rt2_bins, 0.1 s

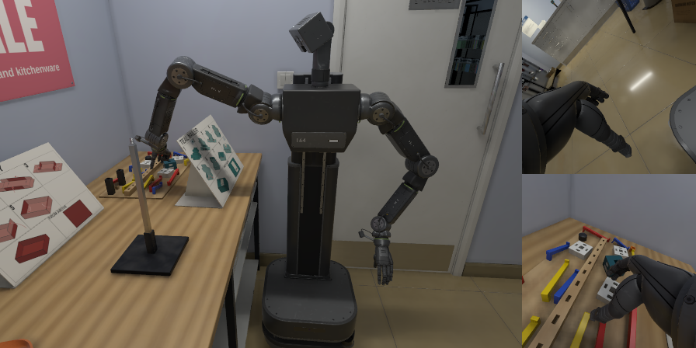R -23 -704 882, -4 -38 -92, -100 9 1, 64, tips 13 1 105, 20 78 105, 5 78 105, -8 34 56, -18 33 50. L 171 268 493, 0 0 -100, -100 0 0, 81, tips 13 10 103, 18 -89 104, 3 -90 105, -11 -90 102, -24 -88 86. Base. Camera 1235 -91 1386, -91 -10 -39, -10 99 -2

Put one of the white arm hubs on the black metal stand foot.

0 122 133 128 127 127 125 52 128 128 128 128 128 128 128 128 128 128 128 128 128 128 128 128 128 128 128 128 128 0 128 128 128 128 128 128 128 128 128 128 128 128 128 128 128 128 128 128
